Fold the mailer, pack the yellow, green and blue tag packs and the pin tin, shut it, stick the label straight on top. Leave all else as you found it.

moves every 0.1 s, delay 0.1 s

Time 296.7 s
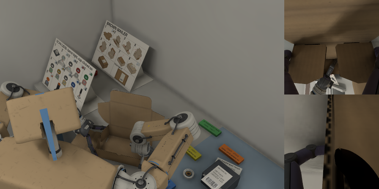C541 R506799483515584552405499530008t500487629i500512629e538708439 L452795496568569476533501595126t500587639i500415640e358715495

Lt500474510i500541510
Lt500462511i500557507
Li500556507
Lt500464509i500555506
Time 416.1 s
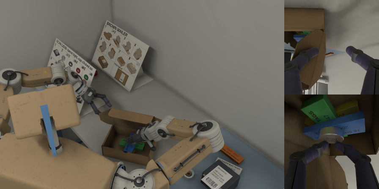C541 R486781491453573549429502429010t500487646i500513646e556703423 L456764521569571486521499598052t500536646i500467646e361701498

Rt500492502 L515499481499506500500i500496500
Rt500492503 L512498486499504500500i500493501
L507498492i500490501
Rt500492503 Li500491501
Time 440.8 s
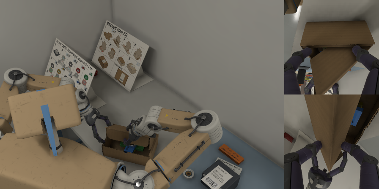C541 R481767482464577553475547415036t500474646i500526647e553692423 L456777496552584484529501596081t500549646i500452647e368700498

R496513487497500501500 L485490500t500501500
R496510488485500504500 L477485504
R496507491477500506500e497493502 L474481506
R497506494474500507500e494494505 L477479505
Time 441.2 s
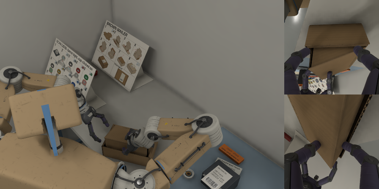C541 R480774477463577551474544414040t500471647i500528647e553696424 L451774497551585486528499596085t500551646i500450647e362698498

R499505496474500507500e493498508 L484483504
R500505497475500507500t500500499i500501500e492503511 L490488502
R500506498481500506500t500498500i500503500e492505511 L494493500
R499506499489500504500e493505509
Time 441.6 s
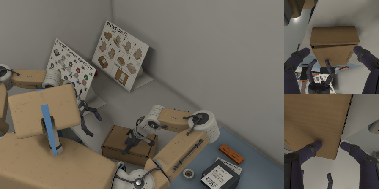C541 R479777475454587520471506404035t500473646i500525646e551695427 L443767499552584485528499596085t500551646i500449647e354694496

R499503498495500502500e497505505 L500499499
R499501498
Rt500499500i500501500
hold
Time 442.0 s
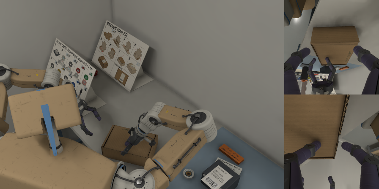C541 R479778474450586511471495404040t500471646i500527646e550696428 L443766499551585485529499596085t500551646i500449647e354693496

hold
hold
hold
Rt500500501 L501499499
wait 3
R499496498t500499501
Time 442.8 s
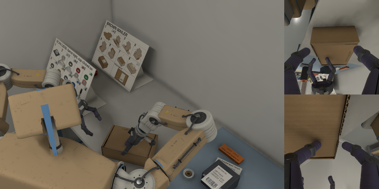C541 R479778474450586511471496404040t500472646i500528646e549696428 L443767499551585485529499596085t500551646i500449647e354693496

R499490498
R499479499
R500472499t500501500 L499498498
R500475499t500501499
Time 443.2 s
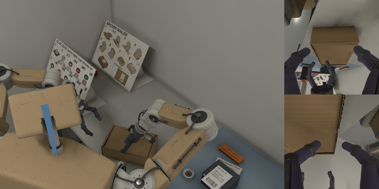C541 R479772474451586511471495404041t500471647i500528646e550694427 L443767499551585485529500596085t500551646i500449647e354693496

R499483499
R499491499
hold
L500499499
